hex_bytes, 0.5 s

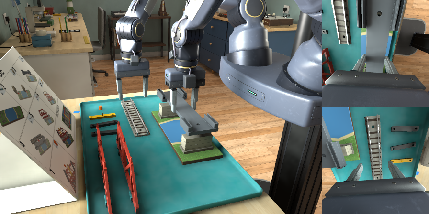R -93 354 864, 1 100 0, -96 1 -30, 76. L 73 347 751, 0 100 0, 96 0 28, 53. Base. Camera 444, 0 42 91, 100 -1 0

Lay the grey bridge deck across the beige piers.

8008008008008008004F47F97FF8678008008009A6800800800
